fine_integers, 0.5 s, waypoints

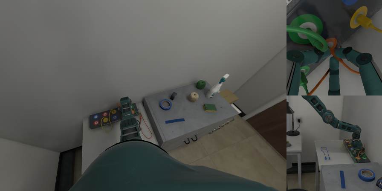R 628 63 74, 57 33 -75, 64 39 66, 10, tips 0 -18 151, 9 5 153, -10 6 153. Base. Camera 99 -17 913, 60 -14 -79, -23 -97 0
62825,6331,7375,13090,22989,8564,954,0,-1759,15086,920,531,15278,-954,550,15284,0,0,0

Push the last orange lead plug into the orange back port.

62282,6241,5803,13226,23165,8366,2476,0,-1462,15270,-1781,-1069,13178,2313,-1372,12464,-5,0,0
